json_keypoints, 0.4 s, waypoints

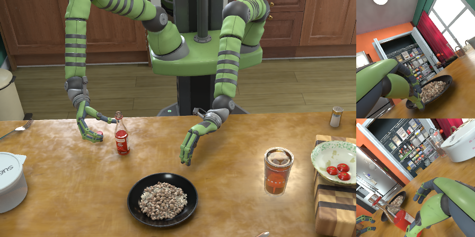R 670 -469 84, 55 78 -30, 81 -58 -1, 86, tips 15 -9 143, 23 91 144, 6 92 143. L 861 -207 65, 57 -44 -69, -55 43 -72, 17, tips 15 -25 147, 23 -57 143, 6 -57 143. Camera 1958 -346 1139, -77 8 -63, 13 99 -3
{"right": {"points": [604.0, -562.1, 121.0, 626.9, -438.1, 84.8, 713.2, -499.5, 84.0], "thumb": [14.8, -9.5, 143.1], "index": [23.0, 91.3, 143.5], "middle": [6.0, 91.6, 143.3]}, "left": {"points": [793.1, -154.1, 148.5, 851.0, -199.2, 51.7, 871.4, -215.3, 78.6], "thumb": [15.1, -24.6, 146.7], "index": [22.9, -57.0, 143.3], "middle": [6.0, -56.9, 143.4]}}

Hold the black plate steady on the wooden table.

{"right": {"points": [645.9, -482.9, 91.5, 668.9, -359.0, 55.2, 755.1, -420.4, 54.5], "thumb": [15.0, -9.4, 142.5], "index": [22.9, 90.9, 143.5], "middle": [6.0, 91.6, 143.2]}, "left": {"points": [824.4, -185.3, 110.0, 882.3, -230.4, 13.3, 902.8, -246.4, 40.2], "thumb": [15.2, -24.5, 146.3], "index": [22.9, -57.2, 143.4], "middle": [6.0, -57.1, 143.5]}}
